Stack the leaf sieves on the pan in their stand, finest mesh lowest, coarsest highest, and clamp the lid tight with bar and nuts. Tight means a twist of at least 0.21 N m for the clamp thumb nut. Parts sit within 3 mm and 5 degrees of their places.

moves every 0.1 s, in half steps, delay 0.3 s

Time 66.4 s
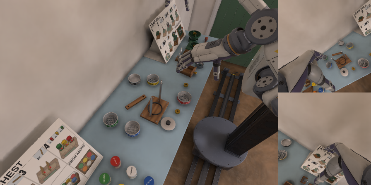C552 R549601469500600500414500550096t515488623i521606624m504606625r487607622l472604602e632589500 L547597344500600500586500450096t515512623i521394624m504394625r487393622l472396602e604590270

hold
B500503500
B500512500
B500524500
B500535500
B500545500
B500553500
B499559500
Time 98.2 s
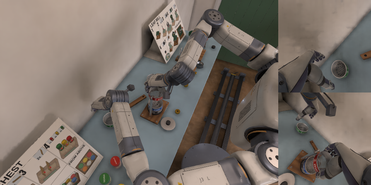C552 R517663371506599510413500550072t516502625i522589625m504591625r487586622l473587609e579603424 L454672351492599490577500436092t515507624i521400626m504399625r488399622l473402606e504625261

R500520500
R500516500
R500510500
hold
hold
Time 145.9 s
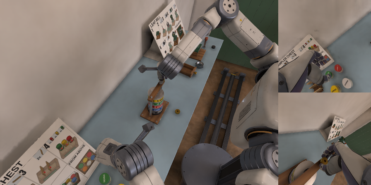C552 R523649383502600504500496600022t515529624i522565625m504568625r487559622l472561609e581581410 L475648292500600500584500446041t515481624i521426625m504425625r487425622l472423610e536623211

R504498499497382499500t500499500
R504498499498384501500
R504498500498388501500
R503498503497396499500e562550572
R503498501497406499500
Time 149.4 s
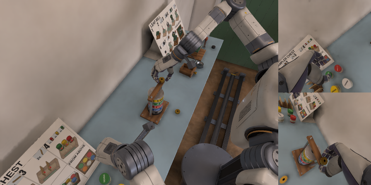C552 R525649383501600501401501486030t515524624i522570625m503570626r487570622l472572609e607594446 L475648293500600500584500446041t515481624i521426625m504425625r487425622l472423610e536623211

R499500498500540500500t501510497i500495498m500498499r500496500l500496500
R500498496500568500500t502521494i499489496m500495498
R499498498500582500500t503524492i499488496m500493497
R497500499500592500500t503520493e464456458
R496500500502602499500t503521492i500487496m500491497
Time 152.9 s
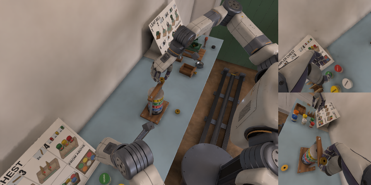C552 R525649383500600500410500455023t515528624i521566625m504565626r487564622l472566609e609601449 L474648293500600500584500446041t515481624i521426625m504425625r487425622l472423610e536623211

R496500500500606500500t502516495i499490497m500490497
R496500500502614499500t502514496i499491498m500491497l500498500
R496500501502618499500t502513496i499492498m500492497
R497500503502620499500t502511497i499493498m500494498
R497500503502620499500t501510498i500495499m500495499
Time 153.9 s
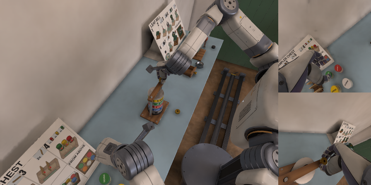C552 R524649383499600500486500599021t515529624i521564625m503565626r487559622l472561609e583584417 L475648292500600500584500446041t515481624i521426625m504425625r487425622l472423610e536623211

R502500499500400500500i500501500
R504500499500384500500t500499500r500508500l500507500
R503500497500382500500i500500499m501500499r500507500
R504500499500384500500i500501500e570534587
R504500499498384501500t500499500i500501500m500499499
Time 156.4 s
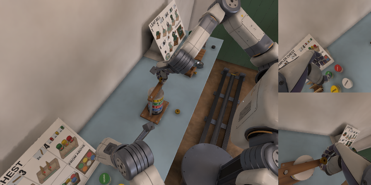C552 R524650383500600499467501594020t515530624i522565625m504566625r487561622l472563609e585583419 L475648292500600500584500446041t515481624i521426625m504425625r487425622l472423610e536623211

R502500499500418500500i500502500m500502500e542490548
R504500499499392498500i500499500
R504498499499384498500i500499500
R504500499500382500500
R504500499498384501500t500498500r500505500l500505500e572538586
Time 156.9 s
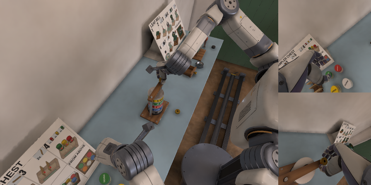C552 R524650383500600500469500595028t515526624i521569625m503569625r487565622l472567609e586583420 L475648292500600500584500446041t515481624i521426625m504425625r487425622l472423610e536623211

R502500499498388501500i500501500
R502500499498398501500m501500500
R503502501498408501500
R501500502498416501500t500504500i500496500m501495500r500495500l500495500
R501500502498426501500m500495500
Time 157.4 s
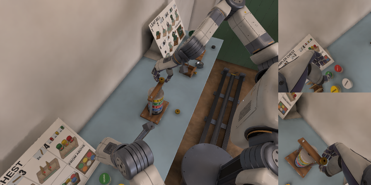C552 R525649383501600500401501517029t515525624i521568625m503569625r487569622l472571609e603591441 L475648293500600500584500446041t515481624i521426625m504425625r487425622l472423610e536623211

R501500502498446501500i500496500m500496500
R500500500498472501500t500502500i500499500m500499500r500496500l500496500
Rt501514496i500493498m500496498
Rt502525491i499487496m500494497
Rm500493497
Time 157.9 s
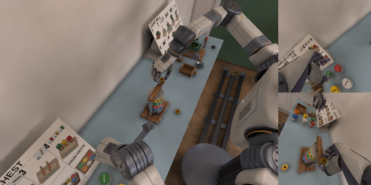C552 R525649383500600500415500448023t516528624i521566625m504566626r487565622l472567609e608603450 L475648293500600500584500446041t515481624i521426625m504425625r487425622l472423610e536623211

R499500498500510500500t501518495i499490497r500498500l500498500e503486497
R497500499500532500500t501513496i500492498m501494498e503470492
R497500499500556500500t501512497
R497500499500574500500t501511497i500494498m501495499
R497500499500582500500
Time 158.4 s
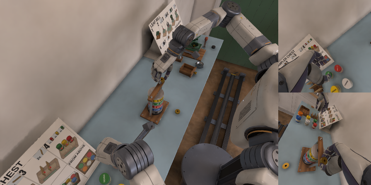C552 R525650383500600500415500447020t515530623i521565625m503565625r487562622l472564609e609603450 L475648293500600500584500446041t515481624i521426625m504425625r487425622l472423610e536623211

R497500499500594500500t501509498i499495499m500496499e459458456
R496500500500606500500t501510498
R496500500500614500500t501512497i499493498m500495498
R496500501501618497500
R497500503501620497500m500494499r500498500l500498500e428470408
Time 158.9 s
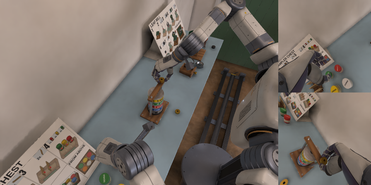C552 R525649383500600500401500513020t515530624i521565625m504566626r487560622l472562609e604592443 L475648293500600500584500446041t515481624i521426625m504425625r487425622l472423610e536623211

R497500503502620499500t501511497i500494499
R499500503502606499500t501506498i500497499m500497499r500499500l500499500
R501502502499582498500t500501500i500501500m500500499r500501500l500501500e464492441
R501502502499538498500t500499500i500502500m500502499r500503500l500503500e489480461
R500500500500486500500t500497500i500504500m500504500r500505500l500506500
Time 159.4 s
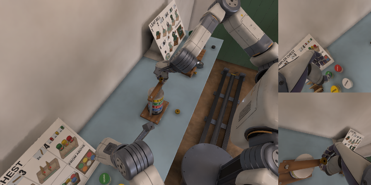C552 R524649383499600500456500590020t515529624i521564625m504565626r487559622l472561609e586584421 L475648292500600500584500446041t515481624i521426625m504425625r487425622l472423610e536623211

R502500499500438500500m500504500r500505500
R502500499499404498500
R504500499499388498500t500498500r500507500l500507500e562502577
R504500499498382501500i500501500l500506500
R503498497498382501500
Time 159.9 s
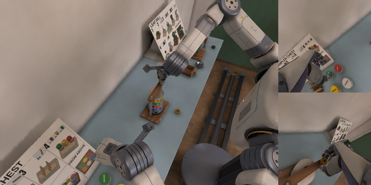C552 R524650383500600500480500598027t515526624i521568625m504569625r487564622l472566610e585581416 L475648292500600500584500446041t515481624i521426625m504425625r487425622l472423610e536623211

R504500499498384501500e569544585
R503500501498390501500
R503500501499402503500
R501500502498410501500t501502500i500499500m500497500r500497500l500498500
R501500502498420501500t501505500i500496500m501495500r500494500l500495500
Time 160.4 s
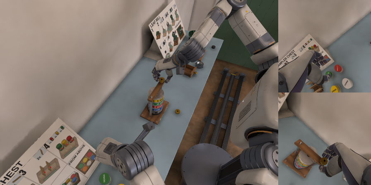C552 R525650383501600500404501529030t514524624i521569625m503570625r487570622l472572609e602587438 L475648293500600500584500446041t515481624i521426625m504425625r487425622l472423610e536623211

R501500502498434501500m500495500
R500500500498474501500t500504500i500496500l500496500
R498500501498524501500t500507498m500498499r500497500l500496500
R499500498500558500500t501519494i499492498m501495498e499452481
R499500498500576500500t502523492i499490496m501494497
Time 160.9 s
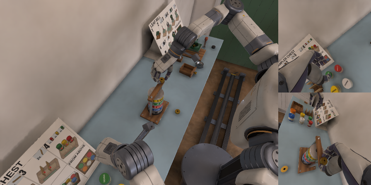C552 R525650383500600500412500452024t515528624i521566625m504566626r487565622l472568610e609601449 L475648293500600500584500446041t515481624i521426625m504425625r487425622l472423610e536623211

R497500499500586500500t502518495i499490497m500493498r500498500l500498500e471464468
R496500500500596500500t502518494i499489497m500492497r500498500l500498500
R494500500500608500500t502520493i499488497m500491497
R494500502500614500500t502519494i499490497m501493498
R494500502502618499500t501517495i500491497
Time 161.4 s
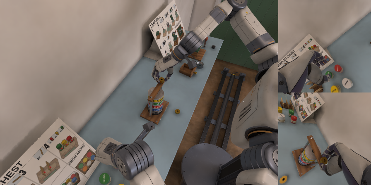C552 R525650383500600500400500500020t515531624i521565625m504566625r487562622l472564610e606592444 L475648292500600500584500446041t515481624i521426625m504425625r487425622l472423610e536623211

R495500504501620497500t501515496i500492498m501495499e430470403
R497500503501618497500t501512497i500494499
R500500504502600499500t501506499i499498500m500498500e451494429
R500500504500572500500t501500500i499501500m500500499
R501500502499524498500t501498500i499503500m500502500r500503500l500503500
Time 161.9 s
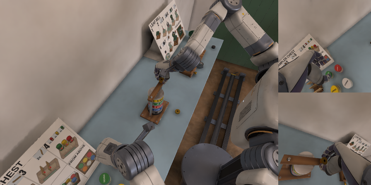C552 R524650383500600499451500587020t515529624i521564625m504565625r487561622l472563609e589583424 L475648292500600500584500446041t515481624i521426625m504425625r487425622l472423610e536623211

R502502499499472498500t501497500i500505500m500504500r500505500l500505500
R502500499500426500500m500503500
R504500499500398500500i500501500
R504500499500384500500t500499500r500506500l500506500e566506582
R504500499499382498500r500505500l500505500
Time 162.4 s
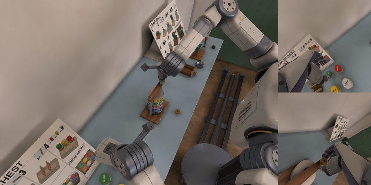C552 R524650384500600500496500600025t516527624i521567625m504567626r487562622l472564610e583582415 L474648292500600500584500446041t515481624i521426625m504425625r487425622l472423610e536623211

R504500499499382498500t499499500i500501500
R504500499498384501500
R502500499498394501500e558552568
R503500501498406501500
R500500500498412501500t500505500i500495500m500495500r500494500l500495500
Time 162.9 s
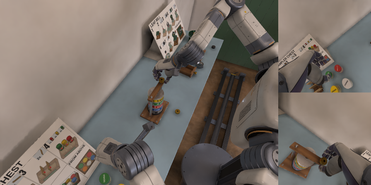C552 R524650383501600501410501543029t515525624i521569625m504569626r487570622l472572610e599586436 L475648293500600500584500446041t515481624i521426625m504425625r487425622l472423610e536623211

R500500500496424501500
R499500503496442501500i500495500l500495500
R501500502498488501500t501506498i500498499m500498499r500496500l500495500
R500500500500536500500t501515496i500494498m500497498e503468490
R499500498500568500500t500517495i500492498m500496498
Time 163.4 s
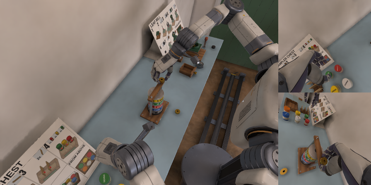C552 R525650383500600501409500459023t515528625i521566625m504566626r487566622l472569610e609600449 L475648293500600500584500446041t515481624i521426625m504425625r487425622l472423610e536623211

R497498499500582500500i500492498
R496500500500590500500t501515495m501494498e465458460
R496500500500602500500i499491497m501492497r500498500l500498500
R496498500500610500500t502514496i499492498m500493498
R494500502500616500500t502513496
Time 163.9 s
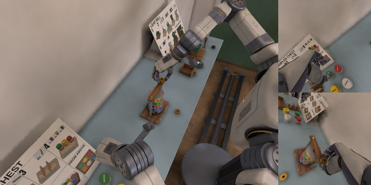C552 R525650383500600500400500490020t515531624i521566625m504567626r487562622l472564610e607594445 L475648292500600500584500446041t515481624i521426625m504425625r487425622l472423610e536623211

R495500504500618500500
R497500503502620499500i499494498m501495498e430478409
R499500503501612497500t501509498i500496499m500497499
R499498503499588498500t500503500i500499500m500499500
R501498502499562498500t500499500i500502500m500501500r500502500l500502500e475496456
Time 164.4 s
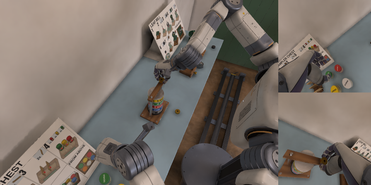C552 R524650383499600499440500580020t515529624i521564625m503565625r487560622l472562610e591584427 L475648292500600500584500446041t515481624i521426625m504425625r487425622l472423610e536623211

R501500502500532500500t500497500i500504500m500504500r500504500l500504500
Rr500504500l500504500
Ri500502500
Rt501498500r500506500l500506500
R500500500500492500500i500501500r500506500l500507500
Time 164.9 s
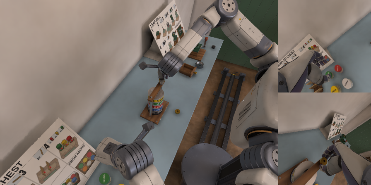C552 R524650384500600500506500600024t514527625i521566625m504566626r487561622l472563610e581582413 L474648293500600500584500446041t515481624i521426625m504425625r487425622l472423610e536623211

R501500497500470500500
R501500497500442500500l500502500
R502500499500412500500
R502500499500392500500e558498572
R504500499500384500500
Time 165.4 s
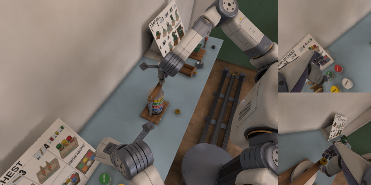C552 R524650384500600500498500600030t515524624i521569625m504570626r487570622l472572610e582582414 L474648293500600500584500446041t515481624i521426625m504425625r487425622l472423610e536623211

R504500499500382500500
R504500499497386499500
R504500500497388499500
R503500501498398501500e553550559
R501500502499408503500
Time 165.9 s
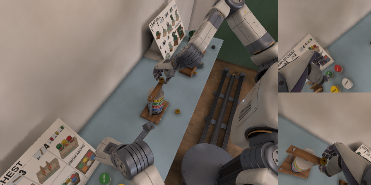C552 R524650383500600501416500554030t515524624i521569625m504570626r487570622l472572610e597584433 L475648293500600500584500446041t515481624i521426625m504425625r487425622l472423610e536623211

R500500500498418501500t500505500i500496500m500494500r500494500l500495500
R500500500498428501500
R499500503498460501500i500496500l500495500
R499500503498510501500t500505499m501498499r500496500l500495500
R499500498499550498500t501514496i499494498m501497498
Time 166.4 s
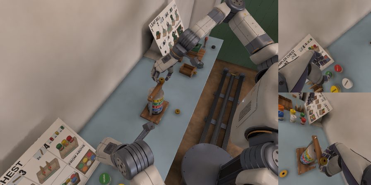C552 R525650383500600501406501466028t515525624i521569625m504568626r487569622l472571610e609598448 L475648293500600500584500446041t515481624i521426625m504425625r487425622l472423610e536623211

R499500496500572500500t501515495i499493498e492446473
R497500499500582500500t502512496i500495498e479452467
R497500499500592500500t502513496i500494498m500496498
R496500500500604500500t503515496i500492498m500495498
R496498500502614499500t503519494i499490497m500494498
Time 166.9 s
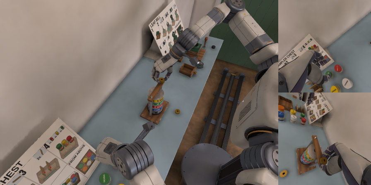C552 R525650383500600500402500480021t514530624i521565625m504566625r487562622l472564610e608595446 L475648293500600500584500446041t515481624i521426625m504425625r487425622l472423610e536623211

R494498500502618499500t503520493
R494500502502620499500i499488497m500492498r500498500l500498500
R495500504502620499500t503519494i499489497e432484408
R497498503502608499500t501510498i500495499m500497499r500499500l500499500
R497498503502584499500t500501500i500501500m500501500r500501500l500501500
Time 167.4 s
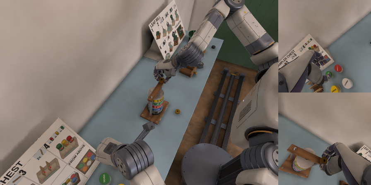C552 R524650383500600499428501569020t515530624i521565625m504565625r487562622l472564610e594584430 L475648292500600500584500446041t515481624i521426625m504425625r487425622l472423610e536623211

R499500503502540499500t500499500i500502500m500502500r500503500l500503500
R501500502502486499500t501498500i500504500m500503500r500505500l500505500
R503500501500440500500
R502500499500406500500i500500499
R502500499500388500500i500499500
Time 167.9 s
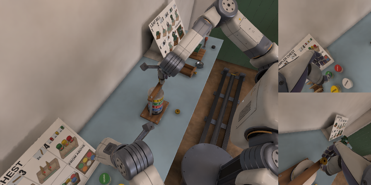C552 R524650383500600500500500600023t514528624i521566625m503566625r487561622l472563610e582583414 L474648292500600500584500446041t515481624i521426625m504425625r487425622l472423610e536623211

R504500499500382500500t500500499e570516587
R504500499499382498500
R504500499500386500500
R502500499498390501500t500499500r500502500l500503500
R503500501498400501500r500506500l500506500
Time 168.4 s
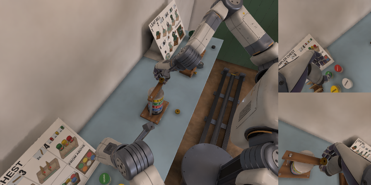C552 R524650383500600500425500566027t515526624i521568625m503569625r487565622l472567610e594584430 L475648293500600500584500446041t515481624i521426625m504425625r487425622l472423610e536623211

R503500501498410501500t500500501i500499500m501497500r500499499l500498500
R501500502498420501500t500503501i500496500m501495500e519544527
R501500502498434501500r500496500
R500500500498476501500t500504499i500499500m500499499r500496500l500497500
R500500500497524499500t501512496i499495498m500497498
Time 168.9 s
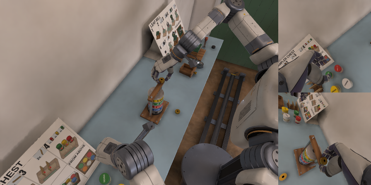C552 R525650383500600501403501476027t515526624i521567625m503568625r487569622l472571610e608598447 L475648293500600500584500446041t515481624i521426625m504425625r487425622l472423610e536623211

R499500498499560498500t501517494i499493497m500496498
R499500498500578500500t502518494i499491497m500495498
R497500499501588502500t502519494i499490497m501494498
R496500500500598500500t503522492i499487496m501492497
R494498500500608500500
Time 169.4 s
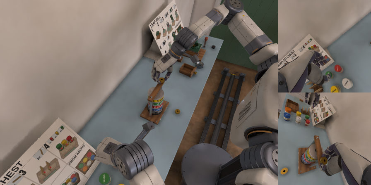C552 R525650383501600500405501470021t515530623i521565625m504566625r487562621l472565610e609598448 L475648293500600500584500446041t515481624i521426625m504425625r487425622l472423610e536623211

R494498502500616500500t502523492i500486496m500491497r500498500l500498500
R494500502502620499500i500487496
R495500504501620497500t501521493i499488497m500492498
R498498505501616497500t501517495i499492498m500494498
R500500504502596499500t501506498i500497499m500498499
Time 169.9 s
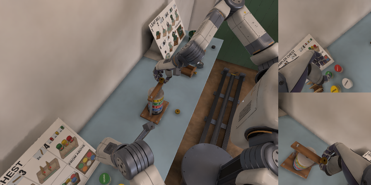C552 R524650383499600499420500560020t516530624i521565625m504565625r487562621l472564610e596586433 L475648292500600500584500446041t515481624i521426625m504425625r487425622l472423610e536623211

R501500504500568500500t501500500i500501500m500500499r500501500l500501500e470496451
R503500501499516498500t500498500i500503500m500502500r500504500l500504500
R502498499499466498500t500498500i500504500m500504500r500505500l500505500
R502500499500424500500t500498500e536488544
R502500499500396500500i500501500m500501500
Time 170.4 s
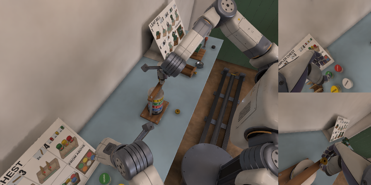C552 R524650384499600500500500600021t515528624i522564625m503566625r487560621l472563610e582584414 L474648292500600500584500446041t515481624i521426625m504425625r487425622l472423610e536623211

R504500499498384501500i500499500
R506500498498380501500
R504500499500382500500e573538588
R504500499500386500500t500499500i500501500r500505500l500505500
R504502499498394501500m501501500
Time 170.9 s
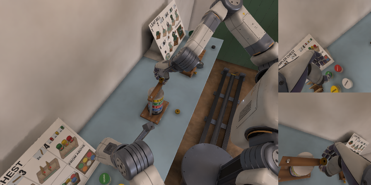C552 R524650383500600500444500583027t516526624i522568625m503569625r487565621l472568610e592583427 L475648292500600500584500446041t515481624i521426625m504425625r487425622l472423610e536623211

R502500499496404501500i500501500
R501500502498414501500t500504500i499497500m500495500r500495500l500495499
R501500502498424501500m500496500r500495500l500495500e513542523
R500500500498442501500m500496500r500496500l500495500
R500498500498468501500t500503500i500499500m500499500r500497500l500497500
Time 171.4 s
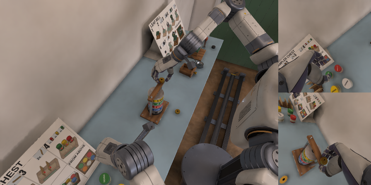C552 R525650383501600500401501486028t515525624i522568625m504569625r487570621l472572610e607596446 L475648293500600500584500446041t515481624i521426625m504425625r487425622l472423610e536623211

Rt501515495i500493498m500497498
R500500500t502526490i500488496m500494497
Rt500518494i500492498m500495498l500499500
R497498499500506500500t500517494i499491497m501494498
R497498499500526500500t500519493i499490497m501493498
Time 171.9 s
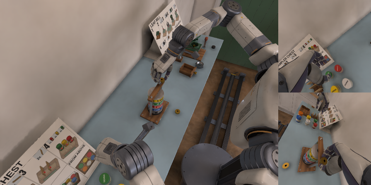C552 R525650383500600500416500445023t516528624i521566625m504566626r487564621l472566609e609603449 L475648293500600500584500446041t515481624i521426625m504425625r487425622l472423610e536623211

R497500499500550500500t500521492i499489496
R496500500500572500500t500522492i499488496m500491497r500498500l500498500
R496500500500584500500t500520493i499489497
R496500500502592499500e463454459
R494500502502602499500t501518494i499491498m501492498
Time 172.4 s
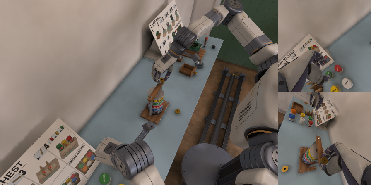C552 R525650383500600500408500462019t516531623i521565624m504566625r487563621l472564609e609599448 L475648293500600500584500446041t515481624i521426625m504425625r487425622l472423610e536623211

R494500502500612500500t500516495m501493498
R495500504500616500500t500515495i499492498
R497500503500618500500t500514496i500493498m500494498e431468409
R498500505502618499500t499513496i500494498m500495498
R500500504502610499500t500508498i500497499m500497499
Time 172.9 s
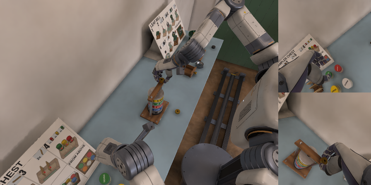C552 R524650383500600500408500539019t516531624i521564625m504566625r487561621l472563609e598587436 L475648292500600500584500446041t515481624i521426625m504425625r487425622l472423610e536623211

R501500504502588499500t500502500i499500500m500499500
R501500504500548500500t501499500i499502500m500502500r500502500l500502500e482492464
R503500501499494498500t501497500i500504500m500504500r500504500l500504500
R502500499500448500500r500504500l500504500
R502500499500410500500i500502500
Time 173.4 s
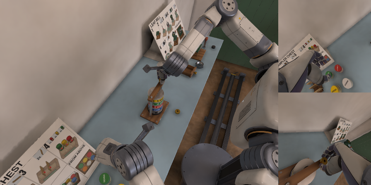C552 R524650383499600500495500600021t515529624i521564625m504566625r487561621l472563609e582584415 L474648292500600500584500446041t515481624i521426625m504425625r487425622l472423610e536623211

R502500499500388500500
R504500499498382501500t499498500r500505500l500506500e570512587
R506500498498382501500
R504500499500384500500l500504500
R502500499500390500500i500501500
